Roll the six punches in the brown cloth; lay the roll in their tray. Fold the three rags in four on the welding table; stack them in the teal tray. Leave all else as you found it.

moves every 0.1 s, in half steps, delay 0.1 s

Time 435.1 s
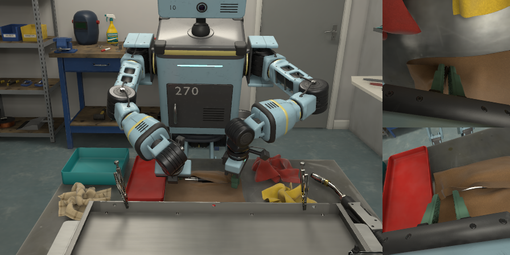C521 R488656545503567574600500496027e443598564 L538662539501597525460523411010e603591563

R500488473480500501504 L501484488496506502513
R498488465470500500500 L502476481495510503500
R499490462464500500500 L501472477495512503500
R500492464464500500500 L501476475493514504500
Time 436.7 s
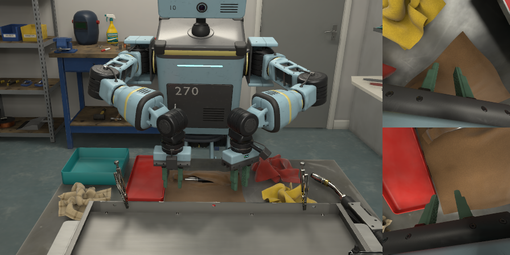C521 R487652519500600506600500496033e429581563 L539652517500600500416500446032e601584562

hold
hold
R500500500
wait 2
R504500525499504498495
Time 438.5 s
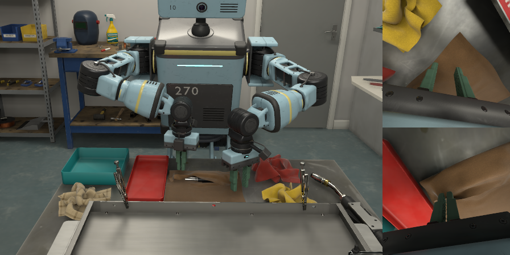C521 R493655554500600500597500476005e421578566 L539652517499600500416500446035e601584562

R499520503
R498510492
R499504480
R499502471
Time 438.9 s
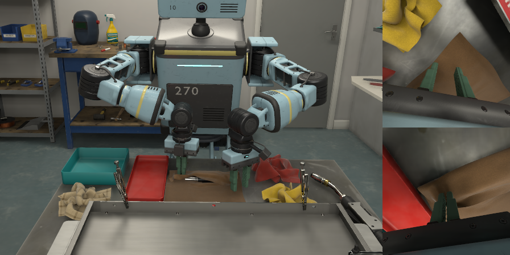C521 R493659554499600500597501476005e422581565 L539652517499600500416500446035e601584562

R500500469
R498500470
R497502472
R496504475
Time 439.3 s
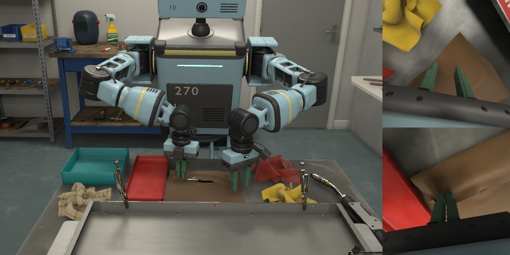C521 R493660548500600500597501476005e422582565 L539652517499600500416500446035e601584562

R497506477
R499508480
R500506487
hold
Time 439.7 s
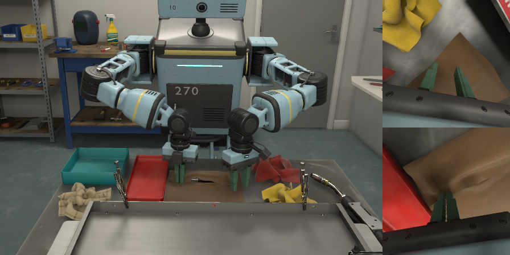C521 R492661543500600501597500476005e423583565 L539652517499600500416500446035e601584562

hold
R500500500
hold
R499500498500500500504
R499490494500504500500e497486499 L502500499500498500500
R496478488500508500505 L502500499500496500500
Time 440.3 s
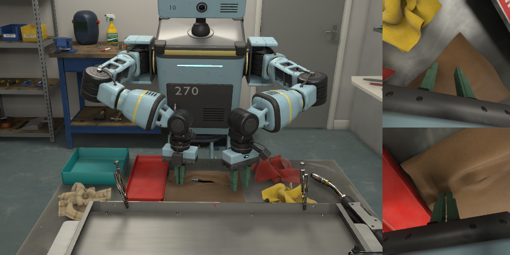C521 R492661542500600500597500476005e423583565 L539652517499600500416500446035e601584562

R496472484500512500500 L501500497500494500500
R496474479500514500503 L500500496500492500500
R495484478500516500500 L502502495500490500500
R495494478500518500503 L502502495500490500500
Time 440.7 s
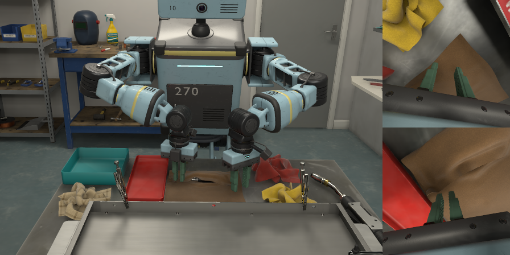C521 R491656539500600500595500469012e423580565 L539652517499600500418500443035e601584561

R494500476500522500500 L502502495500486500500
R496500475500526500503 L501502493500484500500
R495500473500528500500 L501502493500482500500
R493500470498530501503 L501502493500480500500
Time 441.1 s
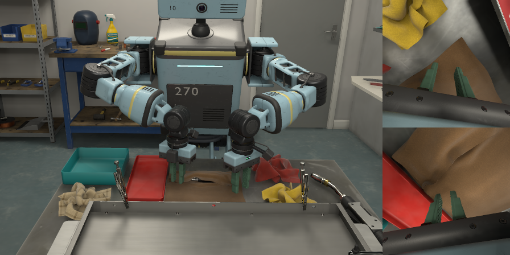C521 R490655534500600501589500454018e424580565 L539652515499600500424500435035e600585561

R492500468498532501500 L500502491500476500500
R494500467500534500503 L502502490500474500500
R494500467499536498500 L502502490500474500500
R494500467499536498500 L502502490500474500500
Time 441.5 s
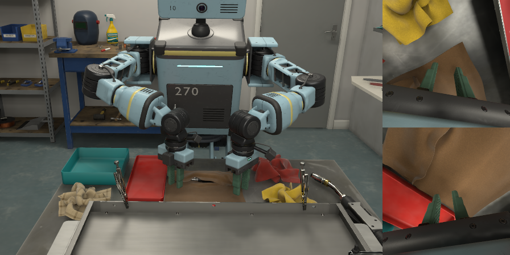C521 R489655527500600500575501434024e425581564 L539653513499600500436500423035e599585561

R494500467500536500500 L502502490500474500500
R494500467500538500505 L502504490500472500500
R495500469498536501500 L502504490500472500500
R493500470498536501500 L501502488500472500500
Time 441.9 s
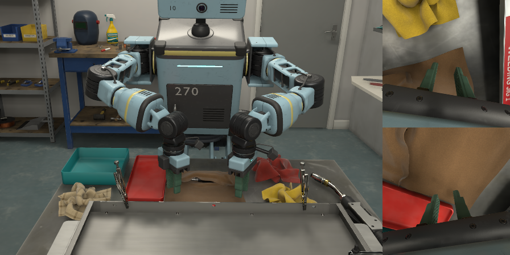C521 R487655519500600500551500414029e429582563 L540654511499600500456500410035e598586561

R493500470500534500500 L499502489500474500500
R492500472500534500504 L500504491500476500500
R493500474500532500500 L501504493498476501500
R495500478498530501500 L503504492497478499500
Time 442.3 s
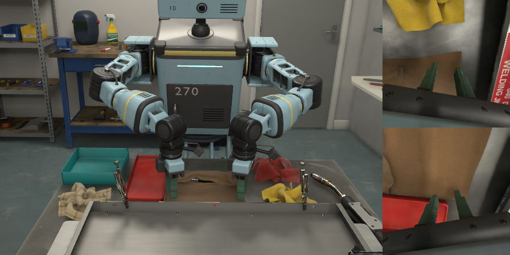C521 R486655514500600501530501405033e431583563 L540654509499600501471501404035e596586560

R496500479498526501500e512496498 L503504492499480498500
R497500481499522498500e512496498 L501504493500482500500
R496500484499520498500 L502506495500486500500
R497502490500516500500 L500506496500488500500
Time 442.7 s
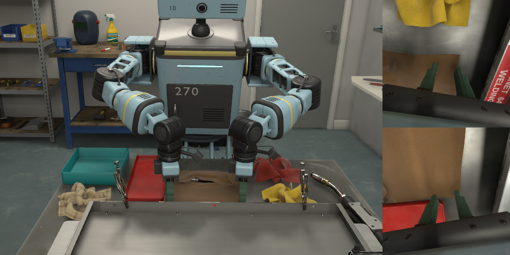C521 R485655509500600500510500401033e434583562 L540655507500600500487500401035e595587560

R497508495500514500500 L501514497500490500500
R497512495500512500500 L501516497500492500500
R495518496500508500500 L501518497500494500500
R498518496500506500500 L501514497500496500500
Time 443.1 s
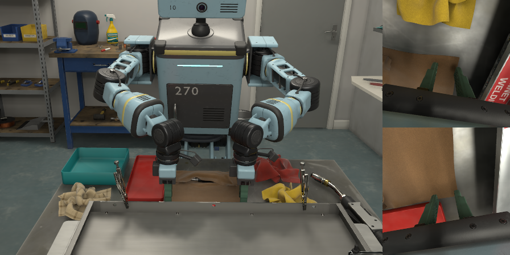C521 R484657507500600500498500400033e435584562 L540658507500600500495500400035e594589560

hold
L500502500
hold
hold
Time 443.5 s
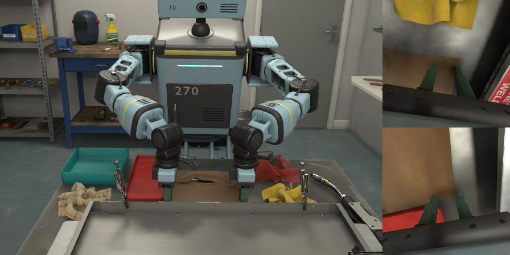C521 R484659507500600500496500400033e435585562 L540659506500600500497500400035e594589560

R500504500 L500504500
R499508498 L500508500
R499510498 L500512500
R500512500 L500514500
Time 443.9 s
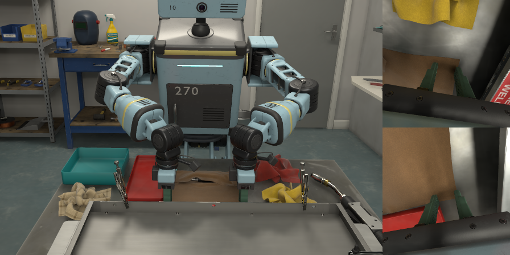C521 R484660507500600500496500400033e435585562 L540661506500600500496500400035e594590560

R500512500 L500514500
R500512500 L500514500
R499510498 L500512500
R500508500 L500508500
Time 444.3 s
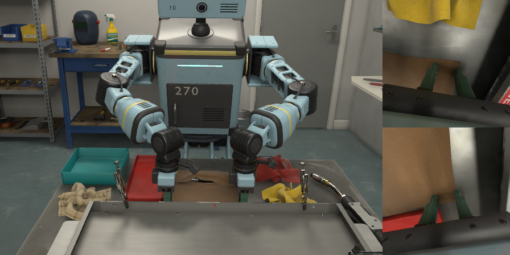C521 R484663506500600500496500400033e436587562 L540664506500600500497500400035e593591560

L500506500500500500497
hold
hold
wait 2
R500504500500500500497 L501506502500500500497
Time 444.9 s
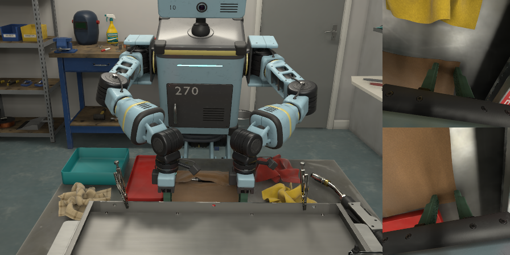C521 R484663506500600500496500400033e436587562 L540664506500600500497500400032e593592560

R501504502500500500493 L501506502500500500494
R502504504 L502506504
R500504504500500500495 L500506504500500500496
L500506504
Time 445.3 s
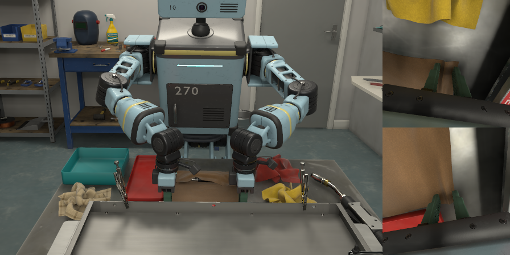C521 R484663507500600500496500400026e436587562 L540664506500600500497500400026e594591560

R499504503500500500496 L502506504502500499496
R499504503 L502506504
R499504503500500500496 L502506504500500500495
R499504503 L501506506
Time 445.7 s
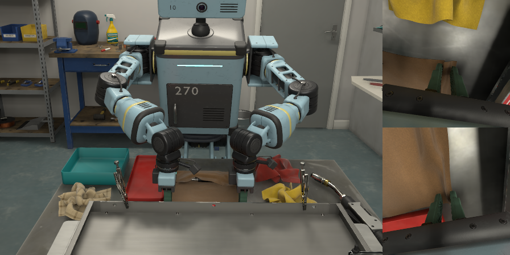C521 R484663507500600500496500400017e435587563 L540664507500600500496500400018e594591560

R499504503500500500496 L503506505500500500497
R500504504 L502506504
R500504504500500500497 L502506504502500499497
hold
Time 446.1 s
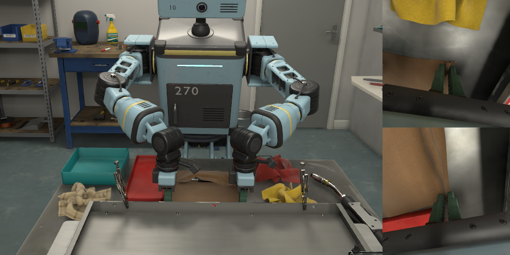C521 R484663508500600500497500400009e435587563 L540664508499600499497499400010e595591561

R499504503 L500506504
R498504505 L500506504
L500506504
hold
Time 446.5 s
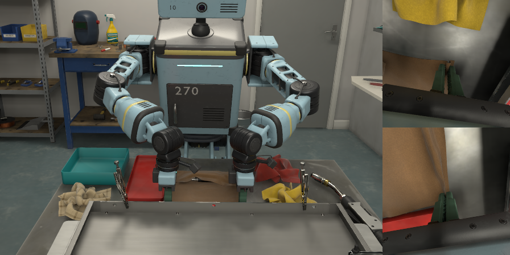C521 R484663509500600500497500400003e434587563 L540664508500600500497500400008e595591561

hold
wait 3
R500496504 L502496504
R499486512 L501486506
R499472516 L502474508
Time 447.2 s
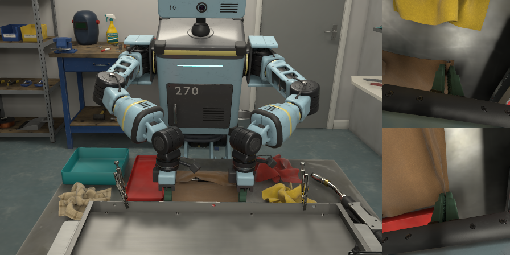C521 R484663509500600500497500400003e433586563 L540663509500600500497500400008e595591561

R499466521 L501466511e513474500
R501468524 L500468513
R500472527 L499470516
R501472529 L500472522500500500500
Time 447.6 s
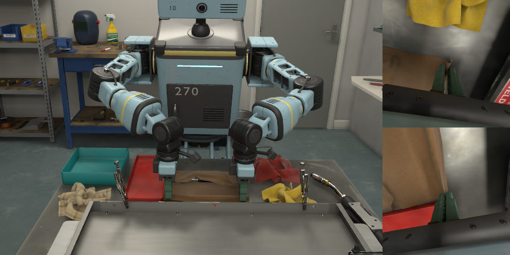C521 R484656514500600500497500400003e429582563 L540657511500600500497500400008e598587561

R502474535 L501472529498500501500
R501472540498502501500 L501474538498500501500
R501472545 L501472545496500500500
R502478546497500499500 L501476549
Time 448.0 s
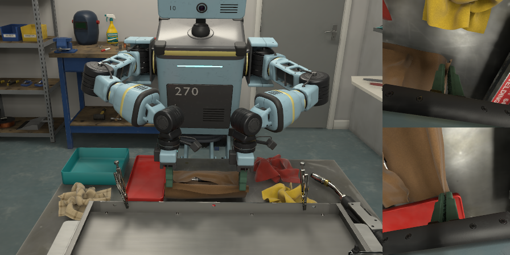C521 R485650521500600499496499400003e424578565 L541651517499600499497499400008e603583562

R502482546496500500500e478476509 L502482551497500499500
R502486546496500500500 L502488551497500499500
R502490546 L501492549496500502500
R501500549498500501500 L502498546496500502500
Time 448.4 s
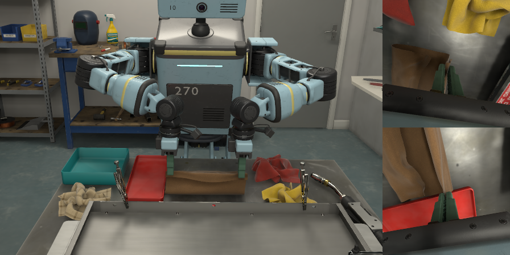C521 R485645531500600495496495400003e419573567 L541646528500600496496495400008e610580565

R502500546496500500500 L502498546496500500500
R502500546 L500500547
R502500548497500499500 L500500547497500499500
R501500549496500500500 L500502547496500500500
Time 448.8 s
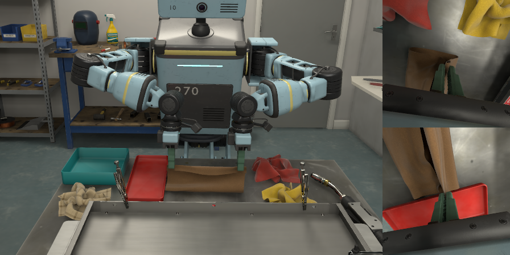C521 R485645541500600493496493400003e415572568 L541646538499600493497492400008e614580567

R501500549496500500500 L502502548496500500500
R502500546496500500500e495490503 L502500548496500500500
R502502546e498490501 L500500547e510494506
R502504548498500501500 L502504546497500499500
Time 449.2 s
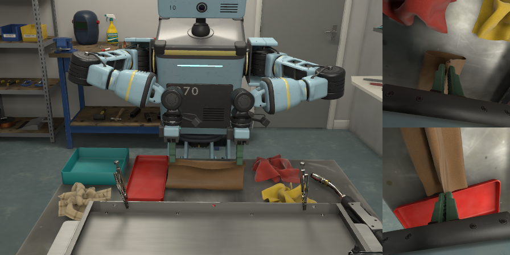C521 R486645552500599489496489401003e413570569 L542646549499599489497489401008e618581569

R501510549497500499500 L500510547496500500500
R502518548497498499500 L500518547
R501520545 L501522545498500501500
R501524540498500501500 L501524540
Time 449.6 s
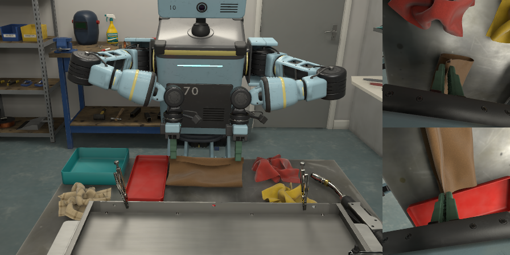C521 R486647562500599487496487401003e413571569 L542648559499599486497486401008e619581570

R500526536 L500526536
R502528530 L500526530
R502528526 L500528527
R499526521e509512495 L501526520
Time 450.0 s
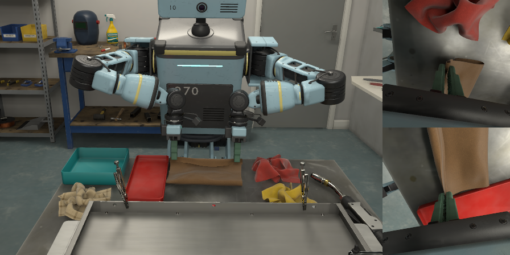C521 R486653570499599486496486401003e415575568 L542654567499599486497486401008e619586571

R500520513 L500520513e496508497
R502510508 L499512507
L499502503498500501500
L500500500
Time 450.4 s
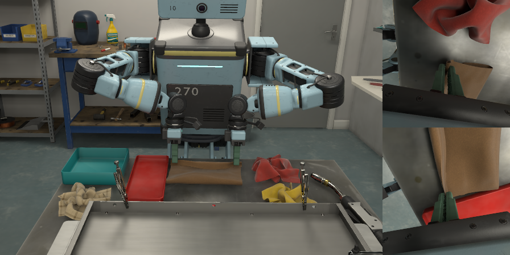C521 R487657573499599486496486401003e416577567 L542658570499599486497486401008e618588570

hold
hold
hold
R499502503 L500502504
R499504507 L501504506502500499500
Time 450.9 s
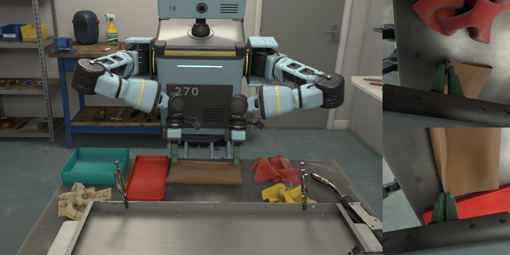C521 R487657573499599486496486401003e416577567 L542658570499599485497485401008e619588570

R499506512 L501506511
R500508513 L500508513502500499500
R500508513 L500508513503500501500
R501506511 L500506513503500501500
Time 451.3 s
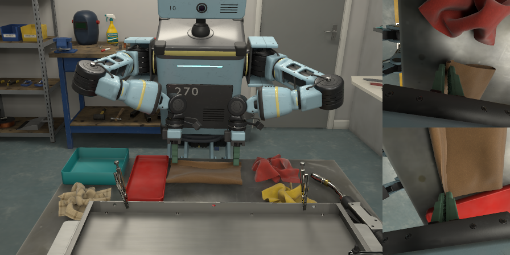C521 R487659576499599486496486401003e417578567 L542659573499599487497487401008e618589570

R501506511 L501506511
R500504509 L499506507502500499500
hold
L500500500
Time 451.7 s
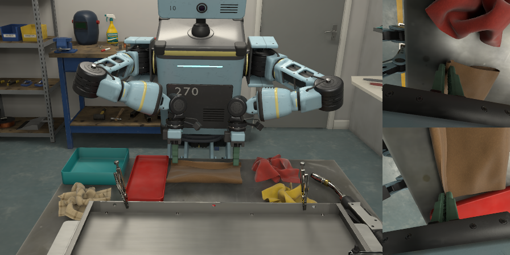C521 R487659578499599486496486401003e417580567 L542660574499599488497488401008e618590570

hold
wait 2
R501500502500500500505 L499500503
R500500504500500500512 L500500504502500499507
R499500507 L501500506503500501500
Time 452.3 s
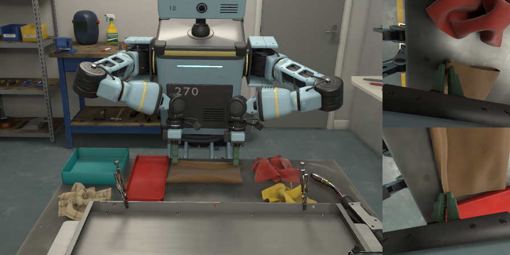C521 R487659578499599486496486401012e417580567 L542660575499599488497488401008e618590570

R499502507502500499507 L501500506504500500514
R499502507504500500500 L499500507504500500500
R500498509504500500503 L499498507504500500503
R502484508506500499500 L500488509507500501500
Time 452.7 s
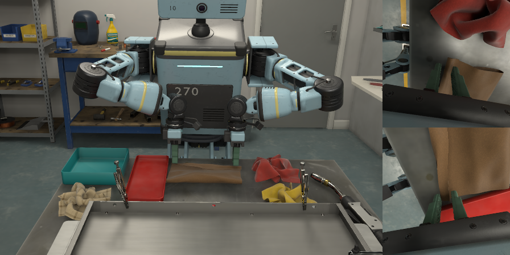C521 R487660579499599488496488401025e417580567 L543660576499600491497491400025e618590570

R500468509507500501503 L502474508511500499503
R500458509509500500500 L503458505511500499500
R501454506509500500507 L505450504509502500503
R500462500507500501500e494470505 L513450500507504501500e519462510
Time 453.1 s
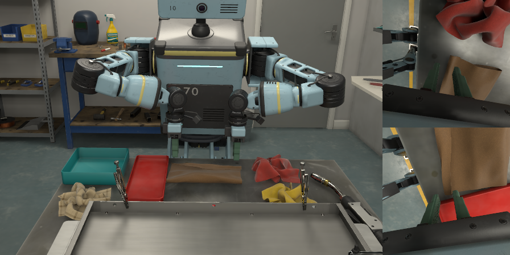C521 R487653581500600493496493400034e416577567 L543654578499600498497498400031e619587571

R501472493507500501510e496476505 L529454494504510500503
R500480482e491484505 L551456485500518500500
R501482475504500500511e491488505 L568458478499526498503
R500484470 L581458474500532500500
